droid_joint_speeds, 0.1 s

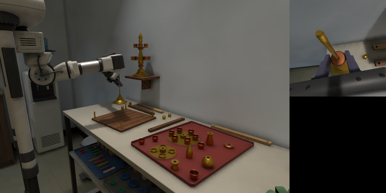R joints 16 97 -95 98 51 -76 -95, 838 299 153, 70 6 -71, 9 -100 0, 39. Torso joints 604. Base. Camera 58 -953 387, 63 75 -22, 77 -64 -1

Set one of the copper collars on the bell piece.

[-0.03, -0.25, -0.22, -0.04, -0.31, 0.11, 0.15, 0.76, 0.005, 0.000, 0.000, 0.00]
